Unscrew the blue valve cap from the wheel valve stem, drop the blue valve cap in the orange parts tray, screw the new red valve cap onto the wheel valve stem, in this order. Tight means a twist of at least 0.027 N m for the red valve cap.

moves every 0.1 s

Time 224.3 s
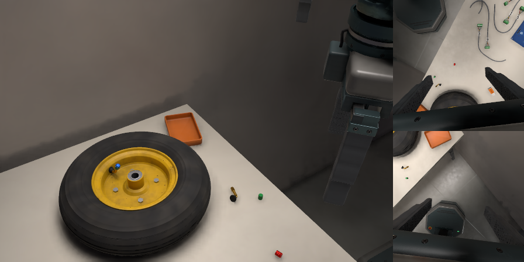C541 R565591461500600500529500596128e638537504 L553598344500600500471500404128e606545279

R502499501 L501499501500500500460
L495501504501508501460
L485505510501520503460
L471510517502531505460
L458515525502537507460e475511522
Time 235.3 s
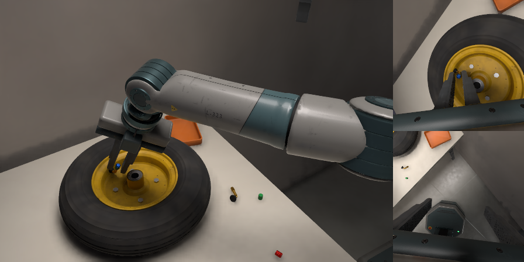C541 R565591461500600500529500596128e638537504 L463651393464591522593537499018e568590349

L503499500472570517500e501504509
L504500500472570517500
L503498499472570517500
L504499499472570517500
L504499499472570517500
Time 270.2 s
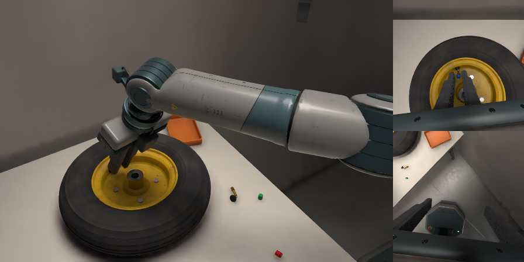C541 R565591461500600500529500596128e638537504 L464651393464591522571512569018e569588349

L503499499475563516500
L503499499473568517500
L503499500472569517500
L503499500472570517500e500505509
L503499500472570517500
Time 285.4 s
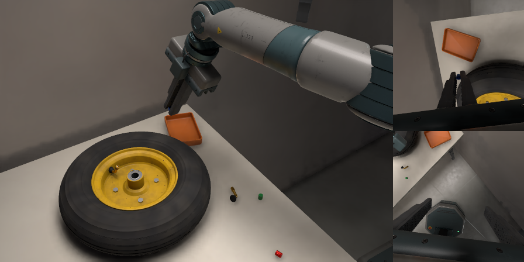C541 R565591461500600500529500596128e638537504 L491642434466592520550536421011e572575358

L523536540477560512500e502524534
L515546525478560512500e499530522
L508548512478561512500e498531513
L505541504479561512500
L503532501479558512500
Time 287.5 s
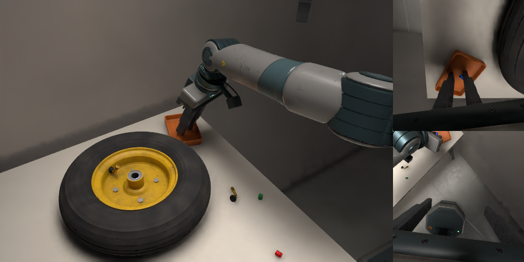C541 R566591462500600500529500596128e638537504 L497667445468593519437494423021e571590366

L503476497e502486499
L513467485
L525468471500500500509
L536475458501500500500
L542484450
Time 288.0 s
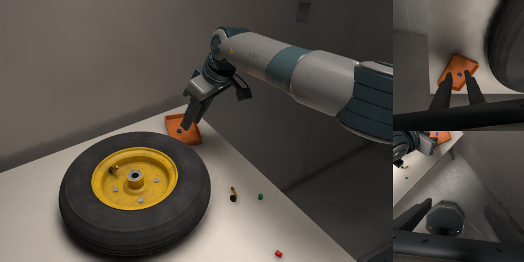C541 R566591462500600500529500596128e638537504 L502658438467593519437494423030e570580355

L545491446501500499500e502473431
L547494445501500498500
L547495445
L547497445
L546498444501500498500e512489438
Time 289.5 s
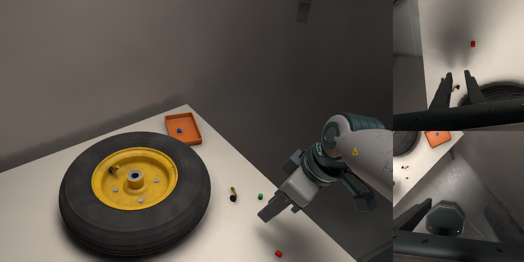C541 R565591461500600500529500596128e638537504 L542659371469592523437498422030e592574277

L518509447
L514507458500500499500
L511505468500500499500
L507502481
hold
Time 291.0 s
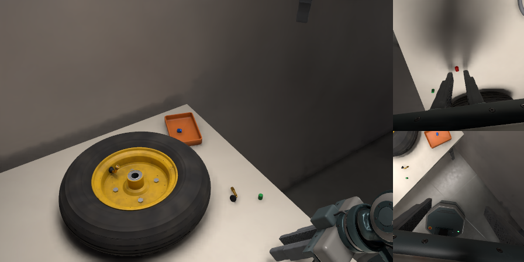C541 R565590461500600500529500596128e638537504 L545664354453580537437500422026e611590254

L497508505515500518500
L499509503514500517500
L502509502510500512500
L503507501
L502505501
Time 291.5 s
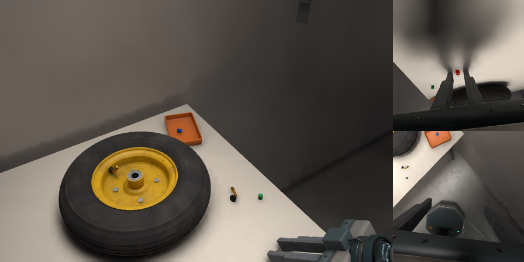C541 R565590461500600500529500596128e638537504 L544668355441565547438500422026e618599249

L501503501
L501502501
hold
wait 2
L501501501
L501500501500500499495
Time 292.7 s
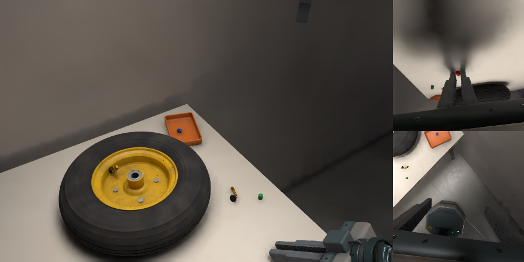C541 R565591461500600500529500596128e638537504 L544668354440564548438500422012e619600248

L501500501500500500497
hold
L501500501500500500497
hold
L501499501
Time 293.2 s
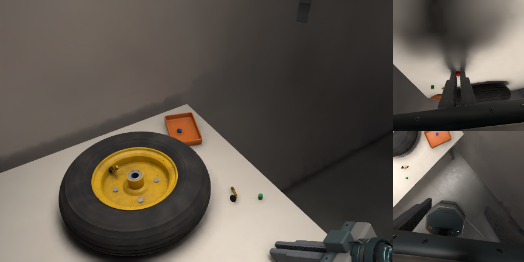C541 R565591461500600500529500596128e638537504 L544668355440564548438500422009e619600248

L499494502500500499504
L496487503498501500500
L491475506490503503500e485484510
L487464508482505507500e475475518
L482453510474507509500e466463526
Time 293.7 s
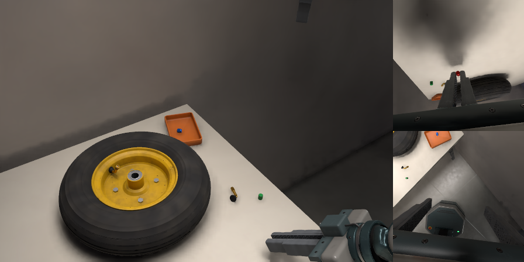C541 R565590461500600500529500596128e638538504 L541661356439567543435490425009e616597250

L477446512471508509500e461453535
L469445516469508509500
L461450520469509508500
L453461524468509507500
L446471527468510506500
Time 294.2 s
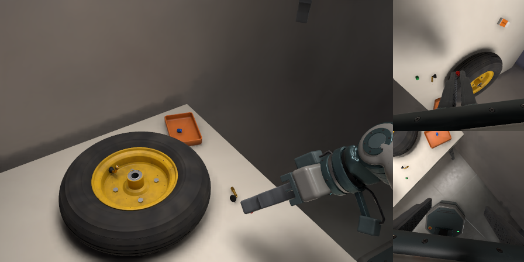C541 R565591461500600500529500596128e638537504 L529644362436573524430458442009e600578267

L442482529468510504500e453457580
L440490531469510503500e457463584
L440495531469510502500e460471589
L439497531469511501500e464480591
L439498532469511500500e466495590
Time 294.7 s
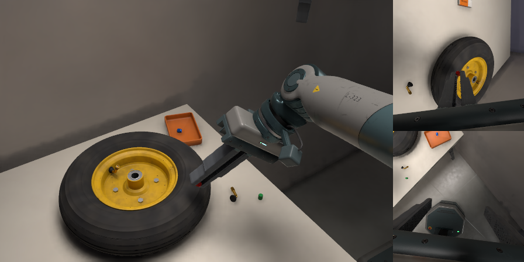C541 R565591461500600500529500596128e638537504 L505640373436577501426438475009e583563298

L439499532469511498500e469507590
L439500531469511497500
L439501530469511496500
L444503529472510496500
L449505527474509495500
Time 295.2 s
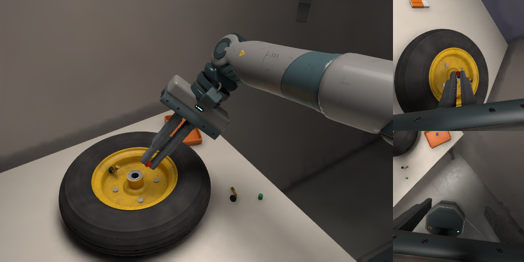C541 R565591461500600500529500596128e638537504 L479640386439576477421441515009e573567333

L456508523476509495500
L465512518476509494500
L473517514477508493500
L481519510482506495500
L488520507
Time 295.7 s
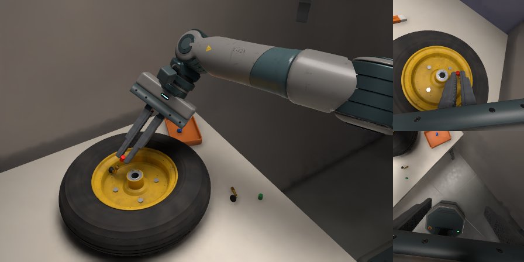C541 R565591462500600500529500596128e638537504 L466645393443572461419457539009e572583365

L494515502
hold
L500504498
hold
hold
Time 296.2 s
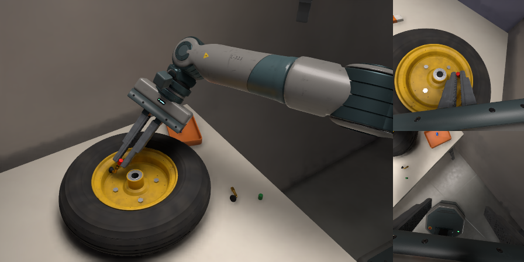C541 R565591461500600500529500596128e638537504 L465649393443571460419458541009e573589371

hold
L501500498
L500500496
L499501497
L500502498
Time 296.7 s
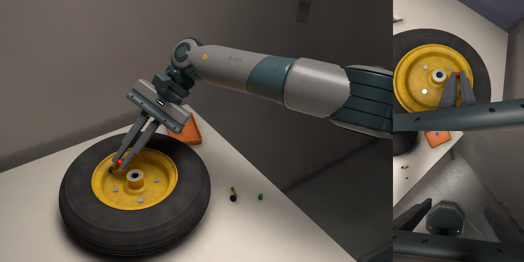C541 R565591461500600500529500596128e638537504 L464649393443571460419458541009e573590371

L500502499
L501502499
L501502499
L501502499
L501502500
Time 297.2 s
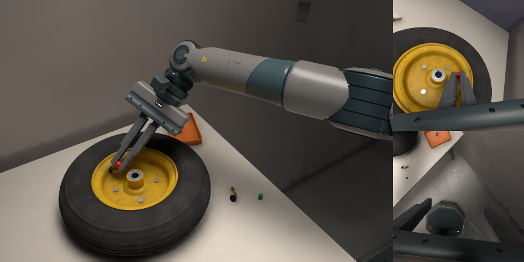C541 R565591461500600500529500596128e638537504 L463650393443571460419458541009e573592373

hold
L502501500
L502501500
hold
L502500499
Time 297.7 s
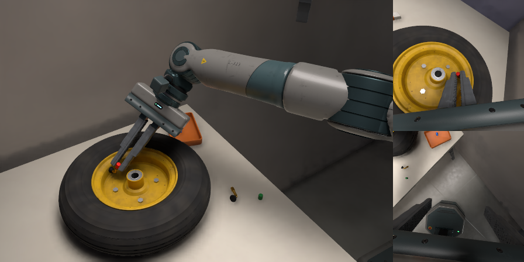C541 R565591461500600500529500596128e638537504 L463651393443571459419458540009e573593374

hold
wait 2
L501500499
hold
L501501500
hold
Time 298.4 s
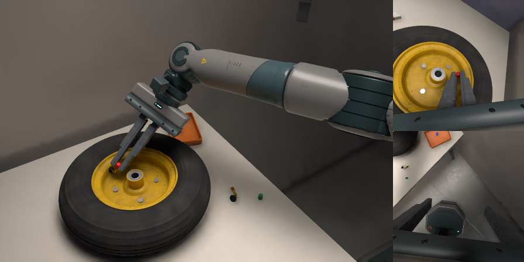C541 R566590461500600500529500596128e638537504 L463651393443571459419458540009e574594375

hold
hold
L501501499
hold
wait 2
L501500499500501500510
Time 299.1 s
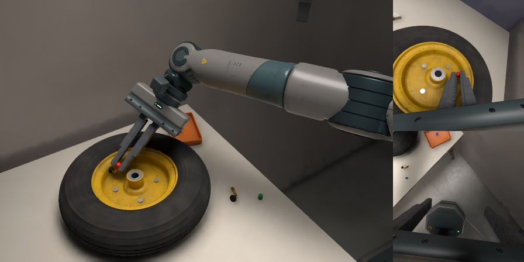C541 R566591461500600500529500596128e638537504 L463651393443571459419458540009e574594375

L501500499500501500509
L502500499
hold
L503498498501500500500
L503498498507503497500
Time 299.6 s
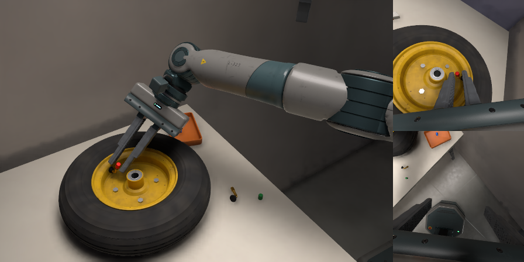C541 R565591462500600500529500596128e638537504 L463652394443571460419458541018e573594375

L503498498513506494500
L503497497518509491500
L504496498520511490500
L504496499521511489500
L503496500521511489500
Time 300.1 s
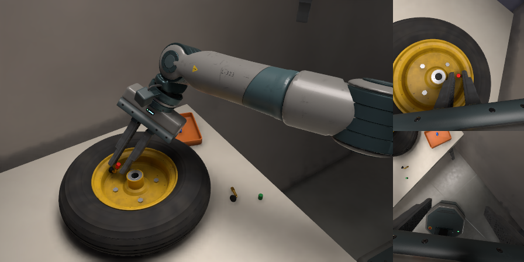C541 R565591461500600500529500596128e638537504 L463651393449584484419458541018e570588359

L503496500522511489500
L502497499522511490500
L502497498522511490500
L502497498522507490500
L502498498524487490500
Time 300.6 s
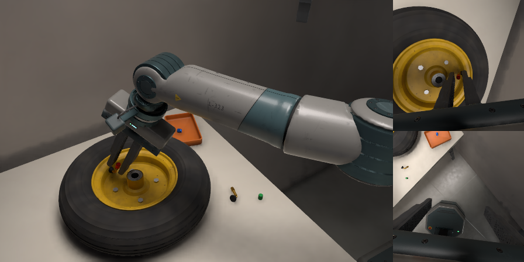C541 R565591461500600500529500596128e638537504 L463651393460591513418458540018e568591348

L503498500526464488500
L503499500527446486500
L503498501527437485500
L503498500527433484500
L504499500527432484500
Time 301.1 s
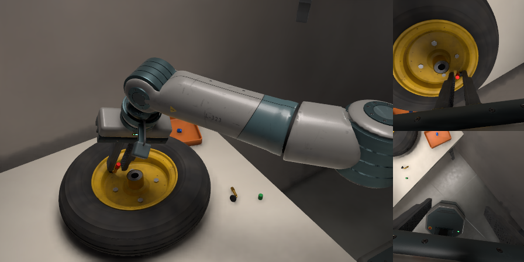C541 R565591461500600500529500596128e638537504 L463650393464591522412475460018e568593350

L504499499527431483500e502499507
L504499499527431483500
L503498499527431483500
L504498500528431484500
L504499500528431484500
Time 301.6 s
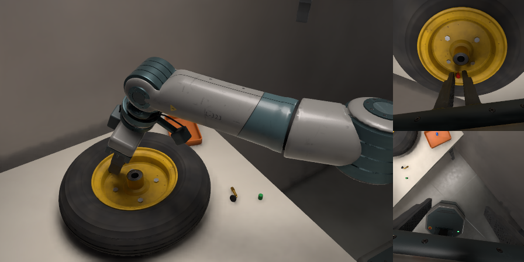C541 R565591461500600500529500596128e638537504 L463651393464591522481515403018e568592350

L504499498528431484500
L503498499528431483500
L503499499528432483500
L503499500527432483500e502500512
Re498503498 L504499500527432484500
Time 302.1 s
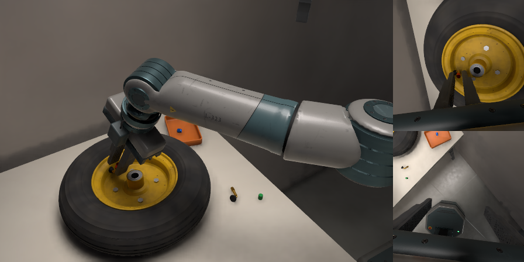C541 R565590461500600500529500596128e638537504 L463651393464591522568541439018e568592350

L504498500527431484500e501498506
L504499499528431484500
L503497499528431484500
L503498499528431483500
L503499500528431483500
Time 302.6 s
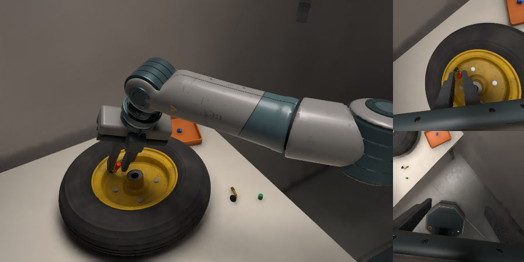C541 R565590461500600500529500596128e638537504 L463650393464591522590528533018e568591349

L503499500526435484500
L504500499519452489500
L504499499511472494500
hold
hold
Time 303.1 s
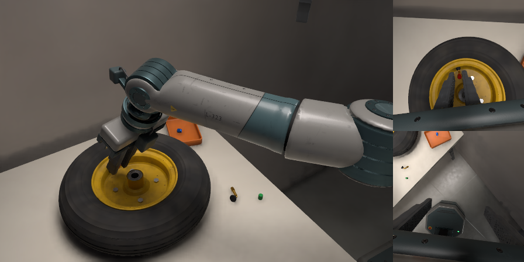C541 R565591461500600500529500596128e638537504 L463651393464591522563507577018e568591349

hold
L503499500500500500493
L503499500500500500500
hold
L503499499500500500496
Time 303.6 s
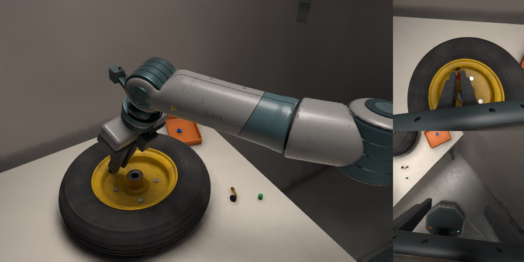C541 R565591461500600500529500596128e638537504 L463650393464591522563506577010e568591349

hold
hold
hold
L503499498500499500497
hold
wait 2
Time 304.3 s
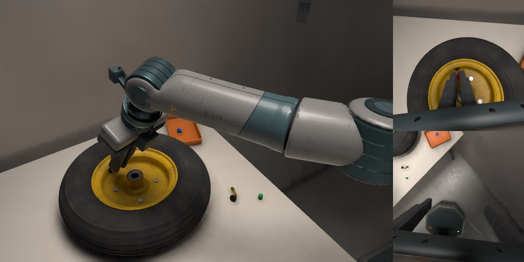C541 R565591461500600500529500596128e638537504 L463650393464591522563506578009e568591350

L503499499491521506500
L503500499483542511500
L503500499476559515500e500502507
L503500499473566516500
L502500499472569517500
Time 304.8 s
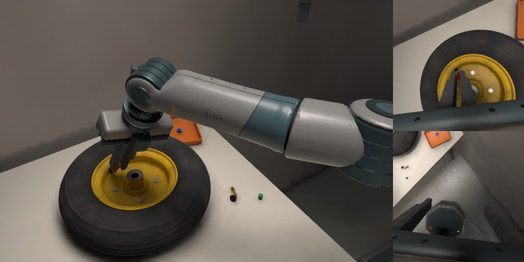C541 R566591461500600500529500596128e638537504 L463651393464591522590528535009e568591349

L502500499472570517500
L502500499472570517500
L502500499472570517500
L502501499471570518500
L502500499472570518500e500502503
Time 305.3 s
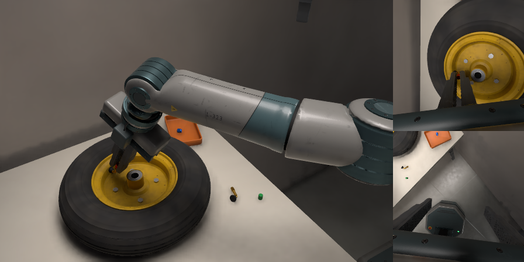C541 R565590461500600500529500596128e638538504 L463651393465591522568541439009e568592350

L502500498472570518500
L502500498472570518500
L502500498472570518500
L502500498471571518500
L501500498471570518500
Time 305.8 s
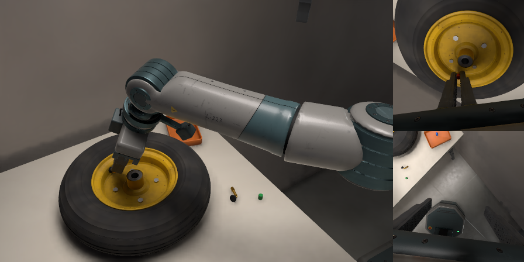C541 R565591461500600500529500596128e638537504 L464651393464591522479515403009e568592348

L501499498471570518500
L501499499472570517500e501501511
Re497502499 L501499499472570517500
L501499499472570518500e500499511
L501498499472570518500
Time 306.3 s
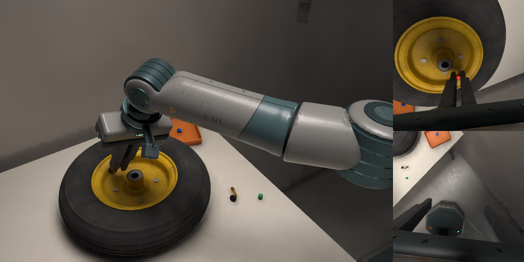C541 R566591461500600500529500596128e638537504 L463651393465591522411474463009e568593349

L501498499472570518500
L501498499472570518500
L502498499472570518500
L502497499472570518500
L502497499472570518500
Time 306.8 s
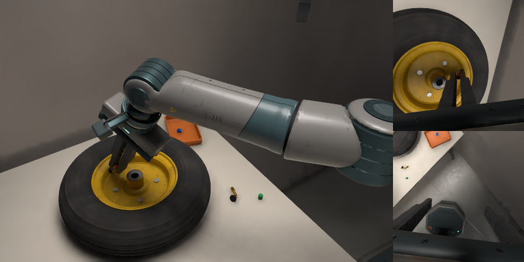C541 R565591461500600500529500596128e638537504 L463651393465591522424458550009e568592350

L502497499472570518500
L502497499472570518500
L502497499474566517500
L502497499481549513500
L502497499489529508500
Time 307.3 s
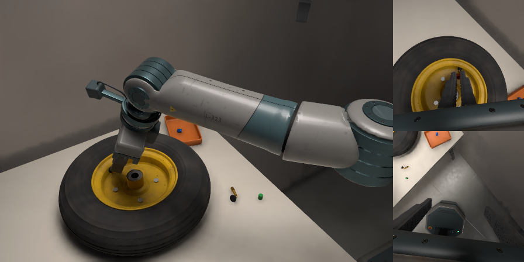C541 R565591461500600500529500596128e638537504 L463651393465591522507479598009e568593351

hold
hold
hold
hold
L502497499500499501508
